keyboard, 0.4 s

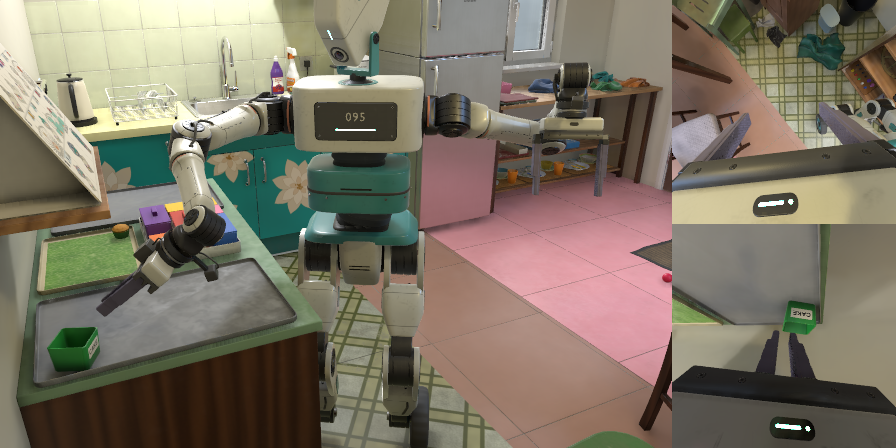R -453 564 961, -79 62 -3, 4 0 -100, 19. L 528 454 1256, -3 97 -26, -99 0 12, 128. Base. Camera 675, -1 39 92, 100 2 0

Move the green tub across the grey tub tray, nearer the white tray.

R> a49 f30 s1
